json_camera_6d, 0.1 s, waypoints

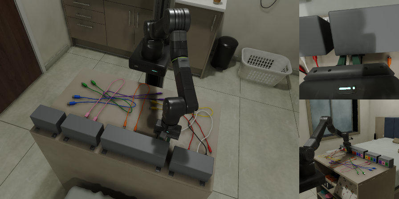R 64 203 968, -13 78 62, -95 -27 14, 16. Base. Camera 1739, 7 -67 -74
{"arm": {"position": [0.064, 0.203, 0.968], "rotation": [-0.274, 0.570, -0.775, -0.953, -0.268, 0.140], "gripper": 0.016}, "base": [0.000, 0.000, 0.000]}

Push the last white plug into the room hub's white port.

{"arm": {"position": [0.064, 0.203, 0.968], "rotation": [-0.284, 0.556, -0.781, -0.950, -0.272, 0.152], "gripper": 0.022}, "base": [0.000, 0.000, -0.001]}
